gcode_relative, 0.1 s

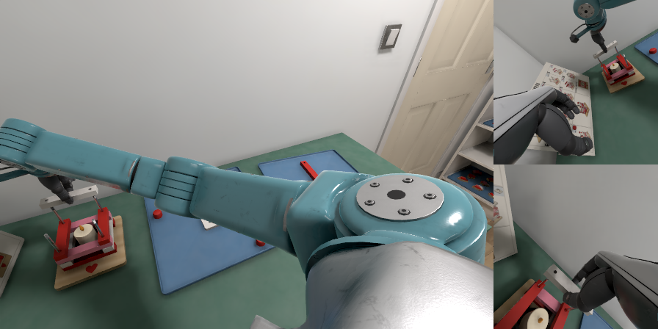R 700 -207 155, 0 -1 -100, 85 -52 0, 8, tips 16 31 124, 16 62 125, 6 45 63. L 483 69 225, 0 0 -100, -99 16 0, 50, tips 15 -14 124, 21 -79 125, 4 -79 125. Base. Head -59 37. Camera 120 -74 559, 41 -68 -60, -86 -52 0

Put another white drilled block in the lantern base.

T1 G91 G1 X0.6 Y0.6 Z-3.3 A0.0 B0.0 C0.0 S0.0
T2 G91 G1 X0.0 Y0.0 Z0.0 A0.0 B0.0 C0.0 S50.0
